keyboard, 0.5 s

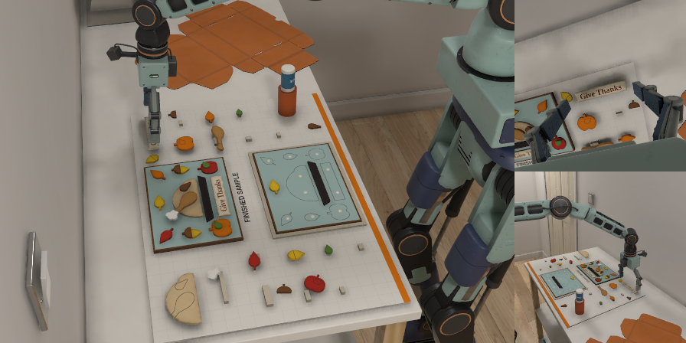R -245 971 1275, -11 99 -3, -19 1 98, 132. Base. Camera 1018, 0 66 75, 100 1 0

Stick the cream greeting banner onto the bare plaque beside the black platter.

> a1 f21 w1
